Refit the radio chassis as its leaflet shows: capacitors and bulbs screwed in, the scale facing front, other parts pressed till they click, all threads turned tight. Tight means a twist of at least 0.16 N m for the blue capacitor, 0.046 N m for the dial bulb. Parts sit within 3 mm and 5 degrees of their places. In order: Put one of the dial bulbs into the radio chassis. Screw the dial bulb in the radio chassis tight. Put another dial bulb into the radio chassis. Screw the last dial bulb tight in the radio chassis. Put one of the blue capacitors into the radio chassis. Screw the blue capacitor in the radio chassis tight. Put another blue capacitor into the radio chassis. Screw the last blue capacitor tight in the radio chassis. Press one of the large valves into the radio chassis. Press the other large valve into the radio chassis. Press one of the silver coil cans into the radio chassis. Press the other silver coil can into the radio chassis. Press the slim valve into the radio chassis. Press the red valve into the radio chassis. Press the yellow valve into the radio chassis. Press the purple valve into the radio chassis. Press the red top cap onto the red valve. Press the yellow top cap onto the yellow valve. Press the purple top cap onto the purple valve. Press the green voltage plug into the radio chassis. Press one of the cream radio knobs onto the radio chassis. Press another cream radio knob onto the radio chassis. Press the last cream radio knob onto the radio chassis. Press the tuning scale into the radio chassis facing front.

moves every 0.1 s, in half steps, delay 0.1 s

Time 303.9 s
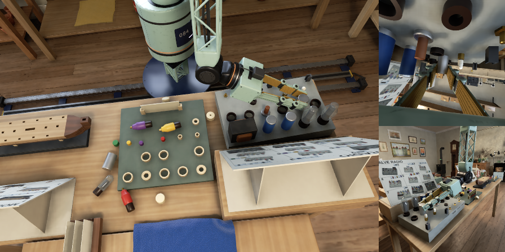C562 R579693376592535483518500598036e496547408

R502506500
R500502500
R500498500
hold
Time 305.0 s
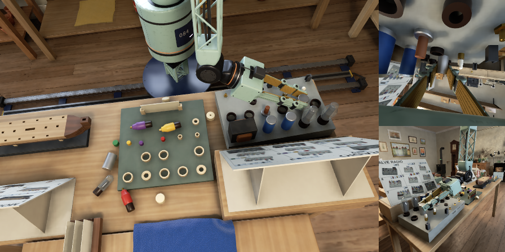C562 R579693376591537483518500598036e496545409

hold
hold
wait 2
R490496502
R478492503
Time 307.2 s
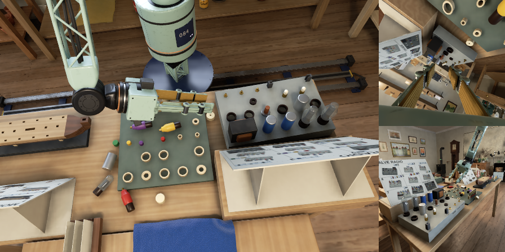C562 R491672361589541517464542584050e430539411

R378498448475466520500
R380502446475468524500
R380508444478470526500
R379510442478472528500
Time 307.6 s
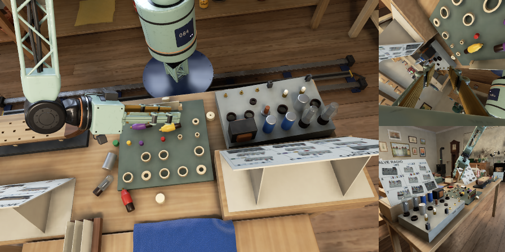C562 R464672351577558529440549563050e423542410

R379518442480472529500
R382522446483474533500
R382532446485476535500
R383536450485478535500
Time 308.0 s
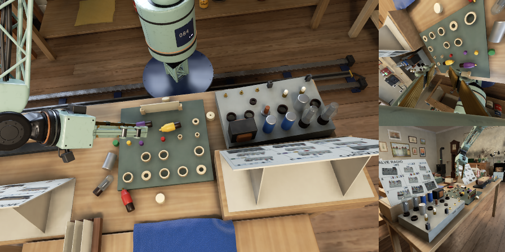C562 R438675339557575533420542542050e419548406

R390548455487482532500
R401556461489484532500
R423562472492488528500
R446564480493490521500
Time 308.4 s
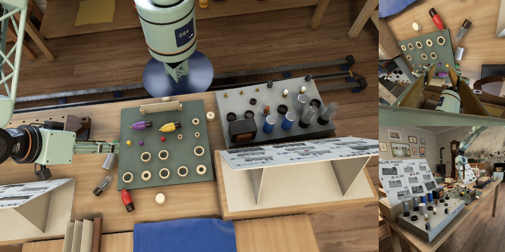C562 R414684329535587534408527528050e415556401

R466562489494494515500
R483554493
R493538497497498507500
R500526498
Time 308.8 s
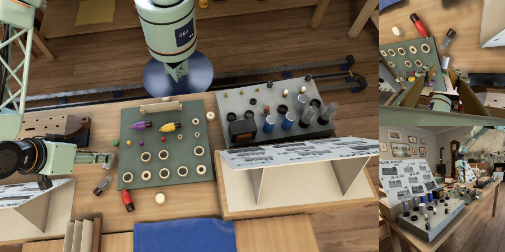C562 R406697327526591533405519523050e414562397

R502512500
R500504500
hold
hold
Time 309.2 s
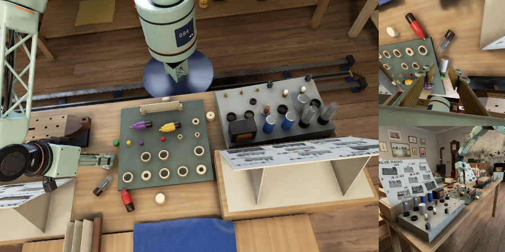C562 R406700327524591533404518522050e415563396

hold
hold
hold
R500506500
R500514500
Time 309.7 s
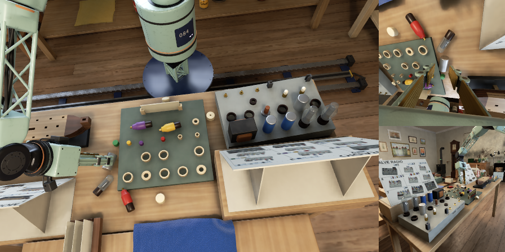C562 R406700327524591532404517522050e415563396

R500524500
R502532500
R502538500
R500538500
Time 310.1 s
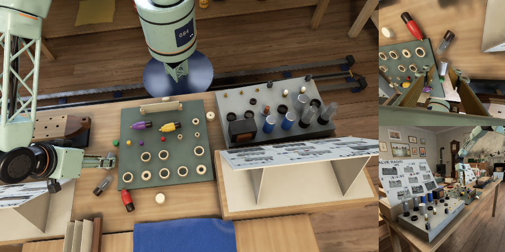C562 R406706327524591533404518522050e415565395

R498528500
R500516500
hold
hold
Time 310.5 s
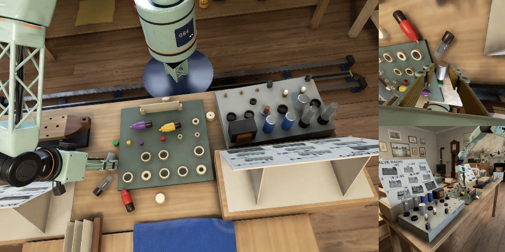C562 R406712327524591533404518522050e414569393

R500500500
R500500500500500500460
R500500500500500500460
R500500500500500500460
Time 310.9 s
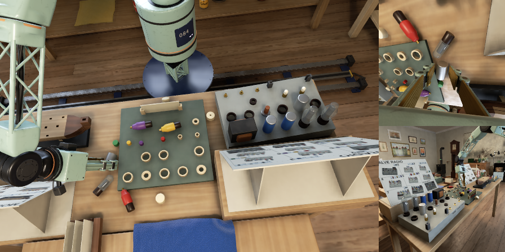C562 R406712327524591533404518522047e414569393

R500500500500500500460
hold
hold
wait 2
R500490500
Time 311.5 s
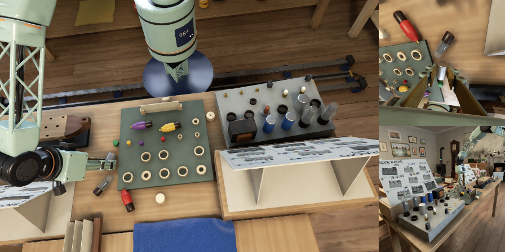C562 R406712327524591533404518522035e414569393

R500476500
R504452501502500502500
R513434504505500505500
R536420510508502513500
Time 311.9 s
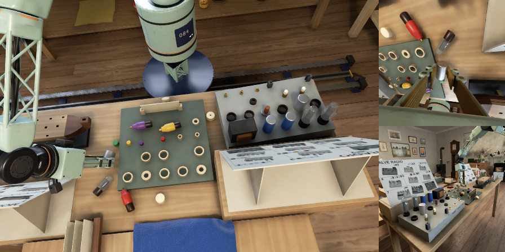C562 R407704327524591533404517523035e415566395

R564414518513504520500
R590420528519506529500
R605430534522506537500
R613442539519506544500
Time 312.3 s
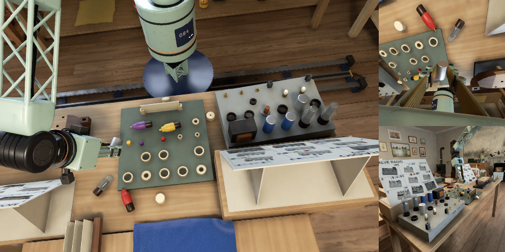C562 R422687332510591539404498528035e429553399

R616452542515506546500
R617458546510504549500
R614464545504504550500
R611470547498504549500
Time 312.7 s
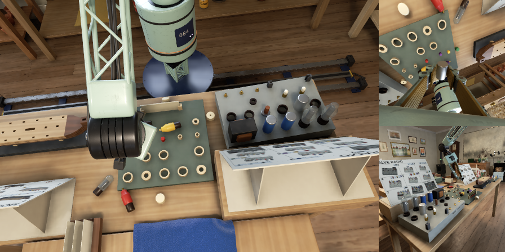C562 R446676341480587546412463531035e456544403

R607474546493502548500
R604476542487500545500
R604480540481498544500
R602482541476496542500
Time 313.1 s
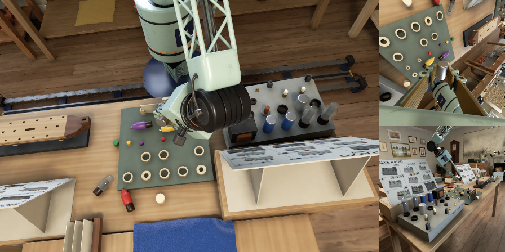C562 R469670350451578539431438537035e483539411

R601486537470494539500
R601488535467494536500
R600490533462492530500
R600494531460488527500
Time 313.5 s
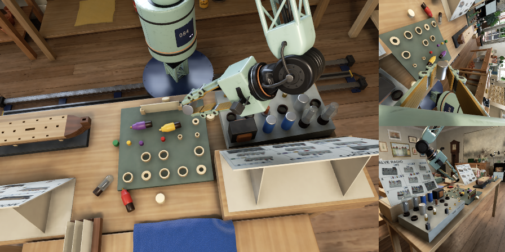C562 R491668358428567518448431550035e507536423

R602494530455486523500
R606498528450484516500
R610502527447480510500
R614506528444476505500
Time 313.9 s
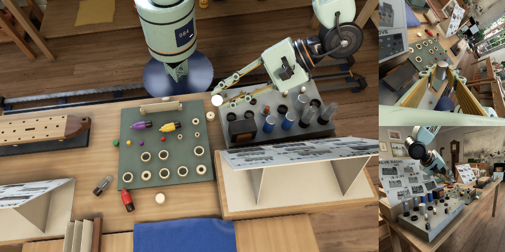C562 R514667364418555486452445568035e529535437

R620512529443472499500
R614518528448472492500
R605524526453472487500
R587528523463476484500
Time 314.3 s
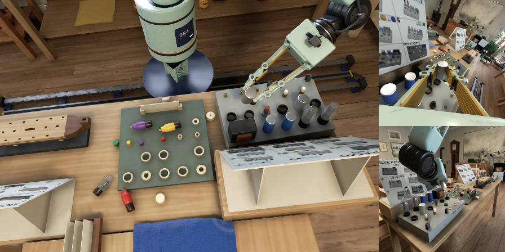C562 R536669370423544453439472574035e548536453

R572532521473480484500
R549536514482484487500
R534538511488488490500
R517542505495494493500
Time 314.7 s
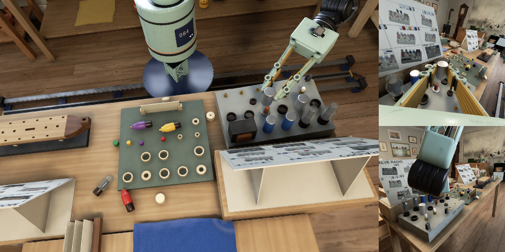C562 R553676374436537433427496568035e559541462

R509544503499498496500
R502544500
R500544500500498500500
R498536498
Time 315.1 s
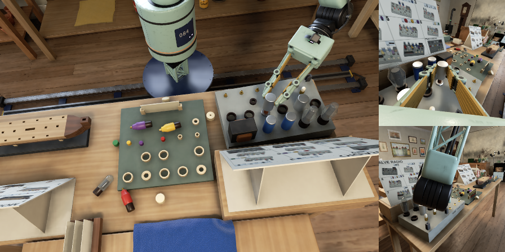C562 R555686375439537430425500566035e565547461

R500526500
R500514500
hold
hold
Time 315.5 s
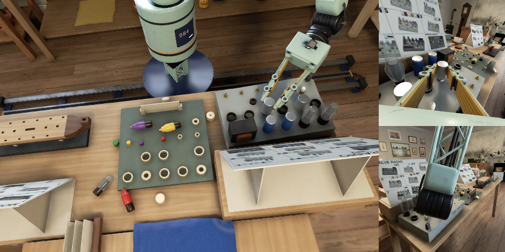C562 R555691375439536429424500565035e568552459

hold
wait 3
R500502500
R500506502
R500510502
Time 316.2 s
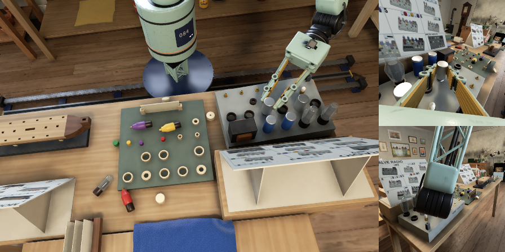C562 R555691375440537429424500565035e567551459

R500510500
R500508500
R500508500
R500506500
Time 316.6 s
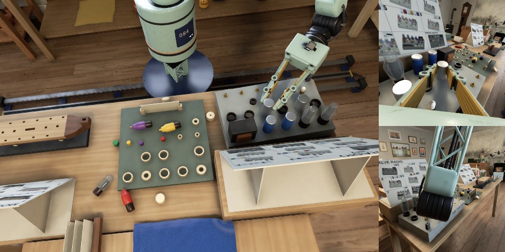C562 R555693375439537429424500565035e568553459

R500504500
hold
hold
hold
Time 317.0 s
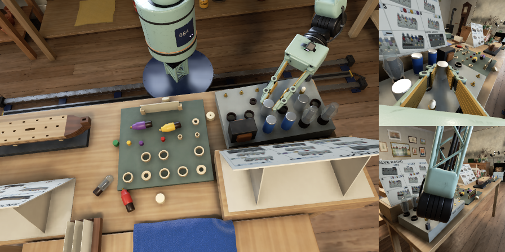C562 R555694375439537429424500565035e569554459

hold
hold
R502500502
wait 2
R500504502
R502510502
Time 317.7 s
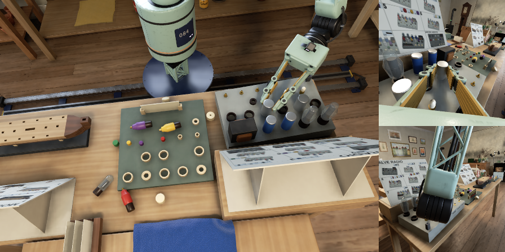C562 R555694375439536429424500565035e569554459

R502514502
R500514502
R500516502504500497500
R500516502
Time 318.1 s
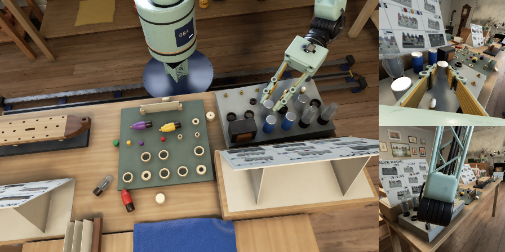C562 R555695375439535429424500565035e570556458

hold
R500516502
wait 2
R500510502
R500504502
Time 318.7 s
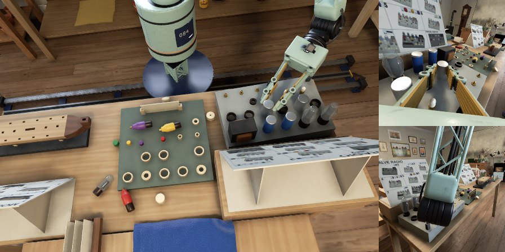C562 R555695375439535429424500565035e570556458

R500500502
R501496504
hold
hold
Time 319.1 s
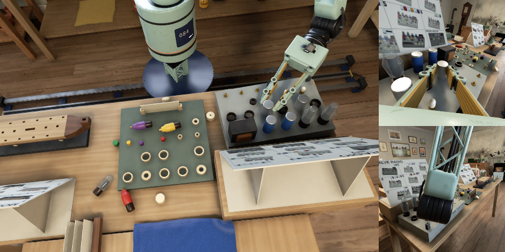C562 R555695375440537429424499565035e569555458

hold
R500500500500500500500
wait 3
R500500500500500500512
hold
hold
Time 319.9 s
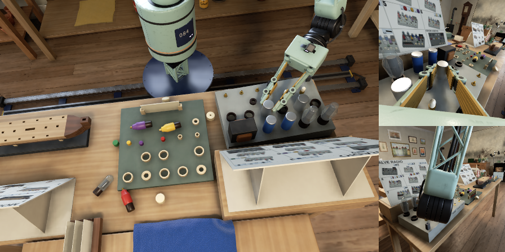C562 R555695375440537429424499565035e569554458

hold
hold
hold
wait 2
R507494509
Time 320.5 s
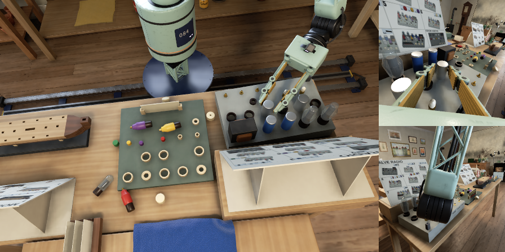C562 R555695375440537429424499565047e569554458

R515488520500502498500
R528482534
R537478543
R545472552
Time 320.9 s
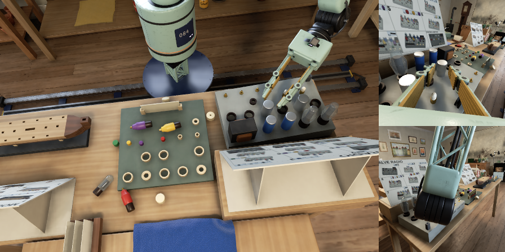C562 R560692380440537430424500565047e570553462

R542470550500500500495
R532466546
R514462536504502497500
R478460514507502495500
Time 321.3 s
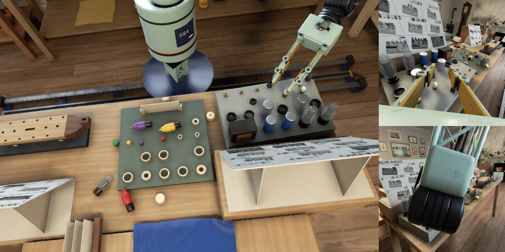C562 R568685391440538429424500565047e572548472

R442462489509502493500
R410466470509502493500
R394470458511502492500
R385478450511502490500
